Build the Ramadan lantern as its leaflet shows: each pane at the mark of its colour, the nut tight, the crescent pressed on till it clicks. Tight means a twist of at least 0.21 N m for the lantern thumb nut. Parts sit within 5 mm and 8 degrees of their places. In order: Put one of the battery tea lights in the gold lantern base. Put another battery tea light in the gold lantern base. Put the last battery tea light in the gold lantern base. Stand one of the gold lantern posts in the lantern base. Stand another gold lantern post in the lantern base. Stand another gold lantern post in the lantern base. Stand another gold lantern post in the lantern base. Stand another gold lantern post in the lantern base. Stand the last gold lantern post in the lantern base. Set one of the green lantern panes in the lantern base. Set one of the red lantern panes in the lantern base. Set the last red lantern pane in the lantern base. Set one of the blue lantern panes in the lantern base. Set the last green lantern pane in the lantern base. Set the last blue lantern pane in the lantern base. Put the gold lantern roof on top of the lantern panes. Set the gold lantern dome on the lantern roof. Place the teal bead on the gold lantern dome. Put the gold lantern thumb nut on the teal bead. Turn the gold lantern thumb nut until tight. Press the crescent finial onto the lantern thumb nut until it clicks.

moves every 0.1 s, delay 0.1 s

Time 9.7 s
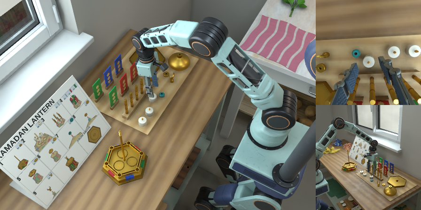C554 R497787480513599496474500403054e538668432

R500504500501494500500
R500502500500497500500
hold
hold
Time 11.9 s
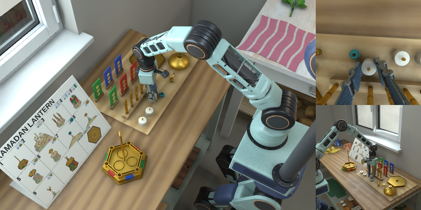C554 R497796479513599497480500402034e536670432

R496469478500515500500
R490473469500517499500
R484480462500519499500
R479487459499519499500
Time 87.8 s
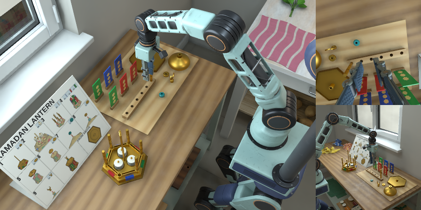C554 R493765488500600500459500409029e547659430

R505507546500494500500
R504508534501496500500
R502510520501498501500
R501508509501499501500
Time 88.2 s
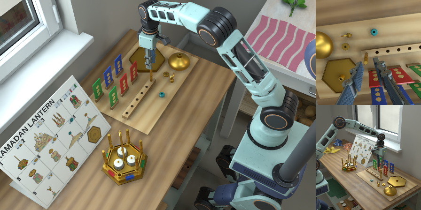C554 R494769503500600499465499406029e544666441

hold
hold
hold
hold
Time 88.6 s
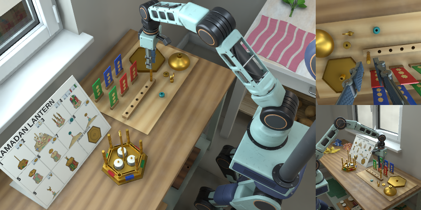C554 R494770504500600500465500406029e544666441

R500509500
R500519500
R500523500e491510501
R500519500e492509501
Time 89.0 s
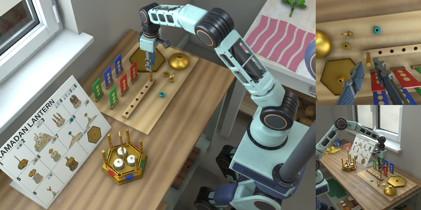C554 R494776504500600500465500406029e542668442

R500511499
hold
hold
R500500500500500500471
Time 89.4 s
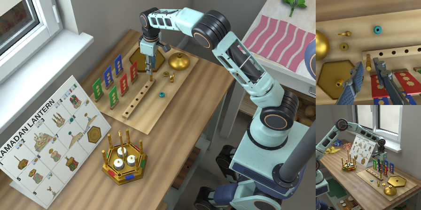C554 R494779504500600500465500406029e541669442

hold
hold
hold
hold
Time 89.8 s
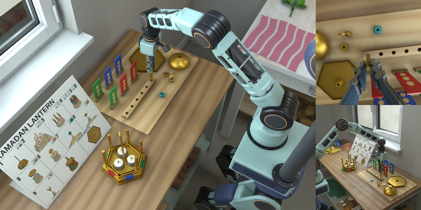C554 R494779504500600500465500406011e541669442

hold
hold
hold
R500490500
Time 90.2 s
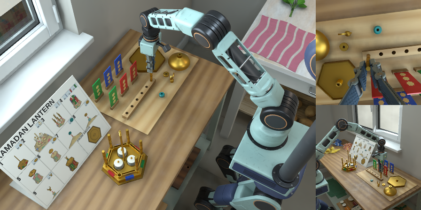C554 R494779504500600500465500406011e541669442

R500479500
R500474498
R499475494
R498479481
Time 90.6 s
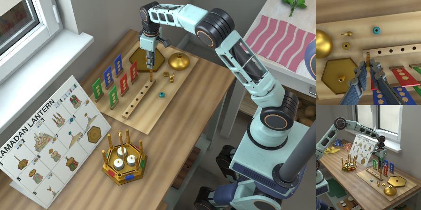C554 R494771503499600500465500406011e543667440

R497481466
R495483454
R493483451
R492483450
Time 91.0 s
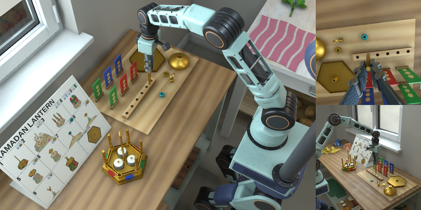C554 R492762485499600501465500406011e549657428

R491483449
R491484449
R491484449
R491484449
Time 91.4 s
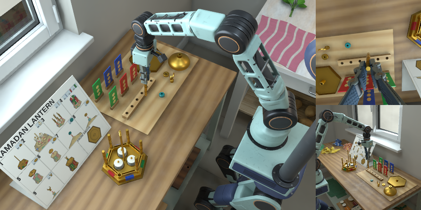C554 R489756466499600501465500406011e554652420

R491484449e510492478
R491483449
R491484450
R491484449
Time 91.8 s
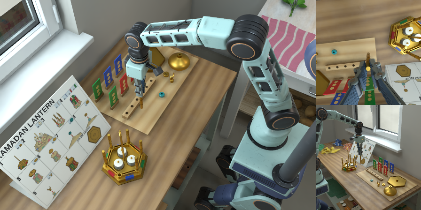C554 R485749444499600501465500406011e559648410

R491484449
R491483449
R491484449
R491484450
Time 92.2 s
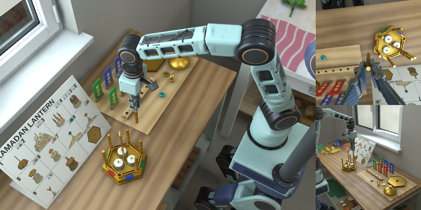C554 R481742422499600501465500406011e563646404

R491485449
R490489449
R488496449
R485510453e485511480
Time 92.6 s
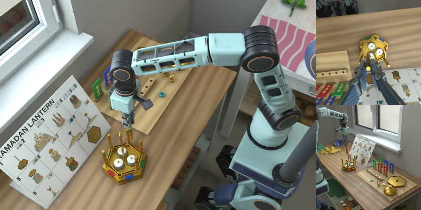C554 R477736400499600501465501406011e563646398

R483524460
R483538472499500500500
R484545484
R486545492
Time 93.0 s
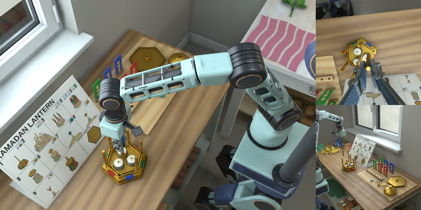C554 R471748385501600500465501406011e555652390

R488540495
R492528496
R495517498
R498508499
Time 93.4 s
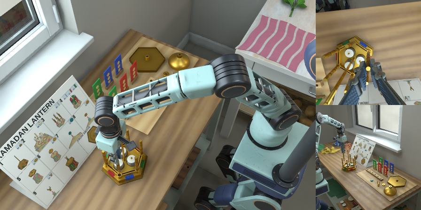C554 R466763382500600500465500406011e547659387

hold
hold
hold
hold
R500505501
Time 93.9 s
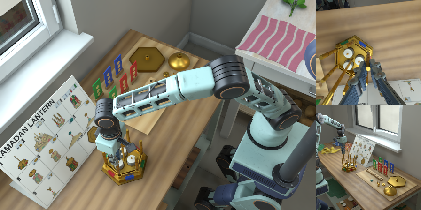C554 R466764382500600500465500406011e546660387

R500510501
R500512501
R500510500
R500508500
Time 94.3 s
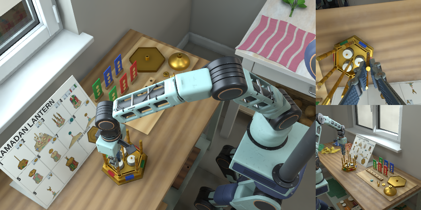C554 R466769382500600500465500406011e545661387

R500507500
R500507500
R500508500
R500508500
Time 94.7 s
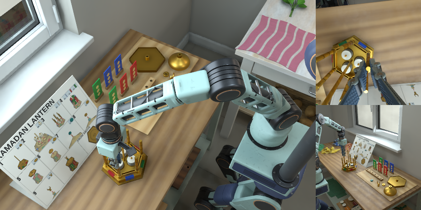C554 R466772382500600500465500406011e543663386

R500508500
R500506500
R500505500
hold
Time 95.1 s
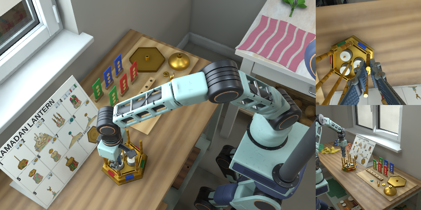C554 R466775382500600500465500406011e542663386

hold
R500502500500500500515
hold
hold
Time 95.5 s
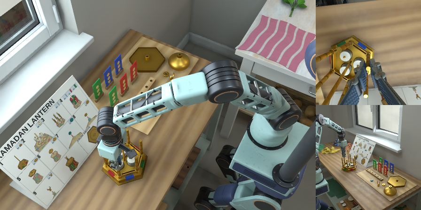C554 R466775382500600500465500406013e542663386

hold
R500498501
R500491501
R499483501500499500500
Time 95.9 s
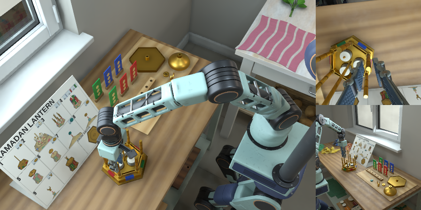C554 R466774382500600500465500406026e543663386

R495479501500497500500
R490477504500494500500
R484475511500489500500
R480474518500485500500
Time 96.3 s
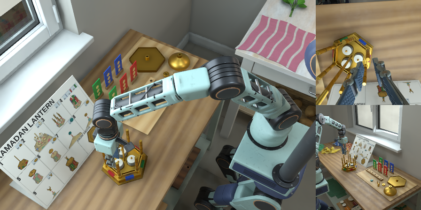C554 R461764385499600500475500403026e543662389

R484482527500483499500
R489490535500482500500e492503516
R493496541500482500500
R496500542500482500500
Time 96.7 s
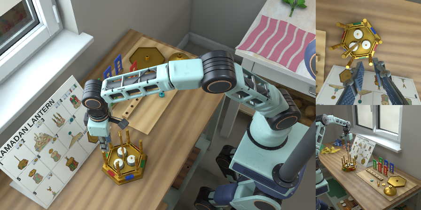C554 R456758399500600500501500400026e540663396

R498503545500481500500
R499504546500482501500
R499504546500482501500
R499504546500482500500
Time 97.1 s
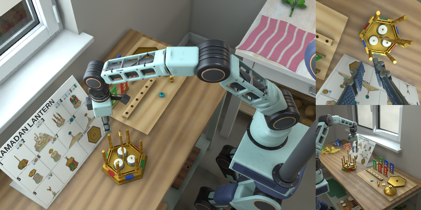C554 R455759418500600500528500404026e538664407

R499504547501482500500
R499504546500482500500
R499504545500482500500
R499505545500482500500
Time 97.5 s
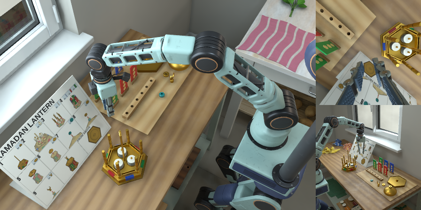C554 R455761436500600500550500413026e536666415

R499506544500482501500
R499508544501481501500
R498511542501482501500
R498513539500482500500
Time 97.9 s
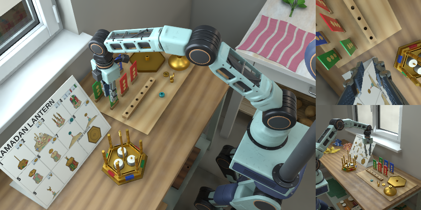C554 R454765457500600500574500433026e534672429

R498514534500484500500
R498513527500486501500
R499510519501490501500
R499507512501494500500
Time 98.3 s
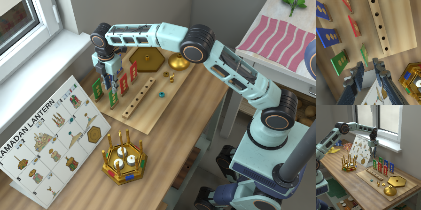C554 R453770469500600500587500450026e532679437

R499503505
hold
R500499500500500501500
hold
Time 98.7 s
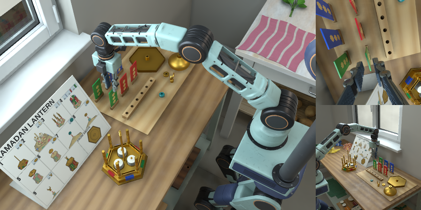C554 R453771471500600500588500452026e531680438

R500500500
R500502500
R500510500
R500518501e495507498
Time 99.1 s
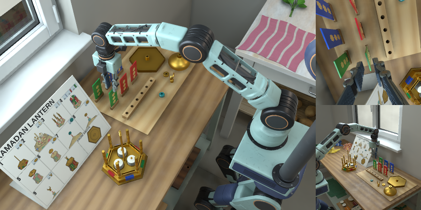C554 R453772471500600500588500452026e531680438

R500522501
R500518500
R501511501
hold
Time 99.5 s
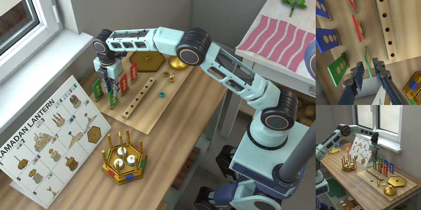C554 R453780471500600500588500452026e529683438

R500500500
R500500500500500500474
R500500500
hold
hold
